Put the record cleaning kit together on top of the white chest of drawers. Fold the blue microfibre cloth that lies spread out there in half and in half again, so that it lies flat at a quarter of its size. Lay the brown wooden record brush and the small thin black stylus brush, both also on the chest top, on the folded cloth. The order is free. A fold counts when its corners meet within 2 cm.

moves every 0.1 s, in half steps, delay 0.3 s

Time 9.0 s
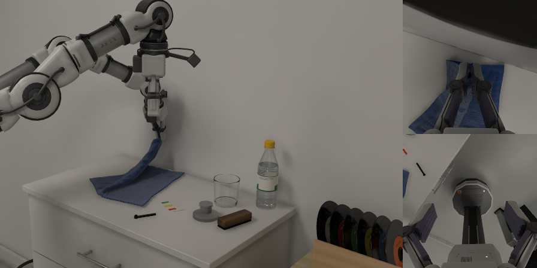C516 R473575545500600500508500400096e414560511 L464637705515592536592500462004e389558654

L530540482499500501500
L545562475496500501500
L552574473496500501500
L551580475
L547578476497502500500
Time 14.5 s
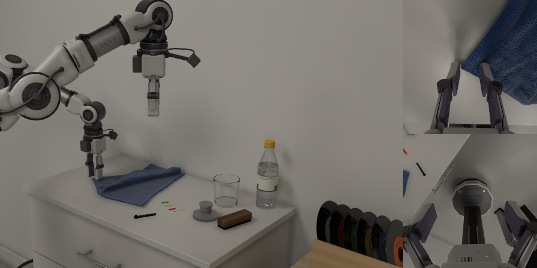C516 R473575545500600500508500400096e414561511 L409665676500600499580500439029e338578686

L506502492500500500491
L504502493501500501495
L506502492500500500495
hold
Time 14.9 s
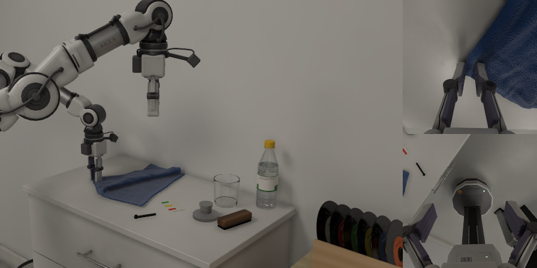C516 R473575545500600500508500400096e414561511 L410667675500600499580499439010e341575685

hold
hold
L506482489500502500490
L516460479500504500500
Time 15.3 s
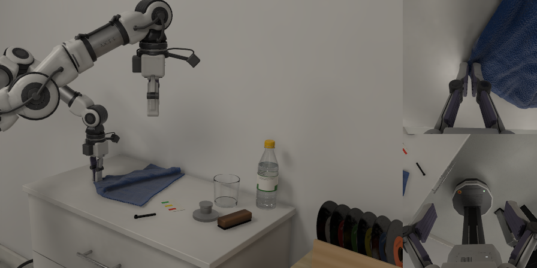C516 R473575545500600500508500400096e414560511 L411667674500600500580500439004e345571683

L527432467501508501500
L535416459500510500500
L544410450500512500500
L548414446499512499500
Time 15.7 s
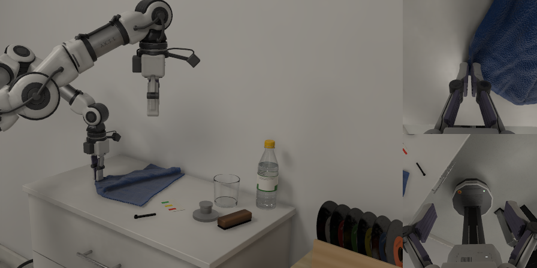C516 R473575545500600500508500400096e414561511 L413664672500600500579500438004e347567681

L555422442499512499500
L561432436499514499500
L566448431499516499500
L571464426499518499500
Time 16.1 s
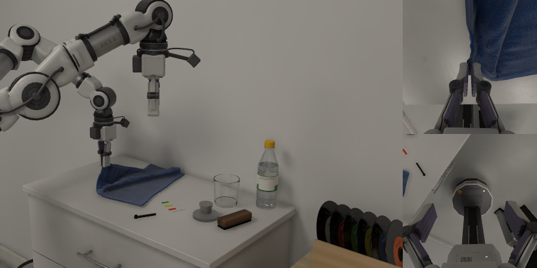C516 R473575545500600500508500400096e414560511 L421648664499600501574501433004e356549670

L575492425499518499500
L572518425499520499500
L565548432499518499500
L557568441497514497500
